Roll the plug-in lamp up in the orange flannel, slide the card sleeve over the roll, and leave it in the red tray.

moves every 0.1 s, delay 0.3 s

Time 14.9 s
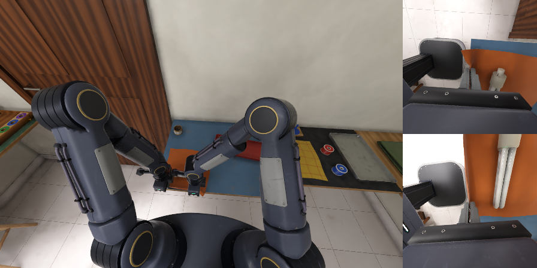C550 R494682316499600495511505599002e544563314 L458682321499600495511505599002e434551307

R503493522484500501500 L503492521485500502500
R503496523482500502500 L503496522483500502500
R503499523482500503500 L503499523483500502500
R503502522483500502500 L503501521484500502500
R503504522484500502500 L502503520484500502500
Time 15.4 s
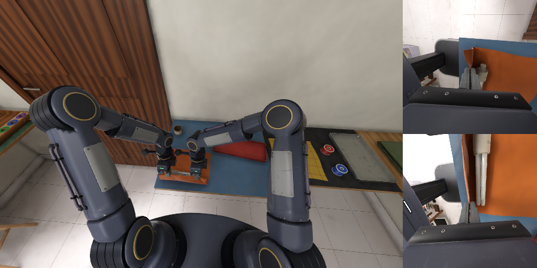C550 R495676329497595469510532594002e556575323 L459676333497595470510530595002e429558314

R503506521486500501500 L502506519484500502500
R503508519487500501500 L502508518485500502500
R503509519487500501500 L502509517486500502500
R503509517488500501518 L502509515488500501518
R502506510493500501500 L501506509492500501500
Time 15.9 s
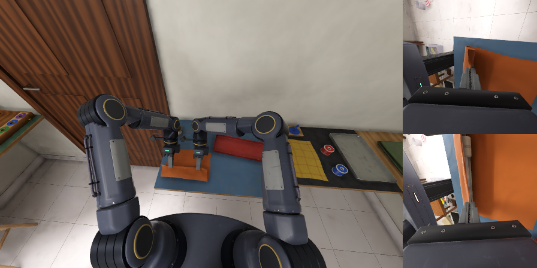C550 R496678341494582442509558581002e554594331 L460678344494582443508557581002e434576329

hold
hold
hold
hold
R500498500501500500480 L501498501501500500480
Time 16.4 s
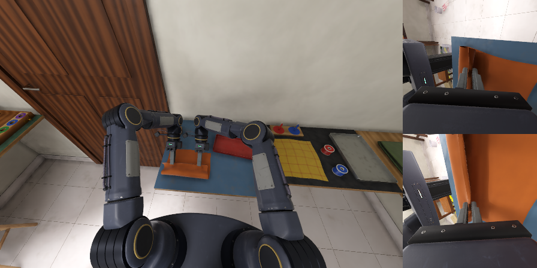C550 R497681346493574434508567574020e550604333 L461681348493574433507567574020e437586335

R501491506505500499500 L502491505505500499500
R501485510509500499500 L502485507510500499500
R500486500513500499500 L502486499514500499500
R498492487516500498500 L502491488516500498500
R497494480517500498500 L501494482517500498500
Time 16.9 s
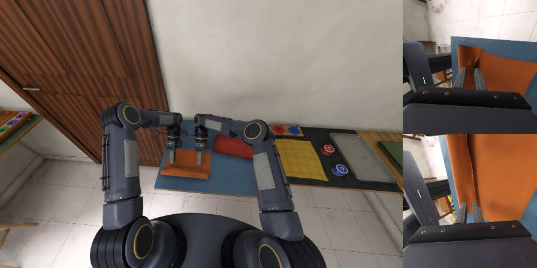C550 R497678349494579439509561578000e550599332 L461678350494579439508561579014e436581332

R497494478517500498500e510464486 L501495481517500498500
R497496478517500498500 L501497481517500498500
R497499479517500499500 L501499480517500499500
R497502478517500498500 L501502478517500499500
R497505478517500498500 L502504478517500498500
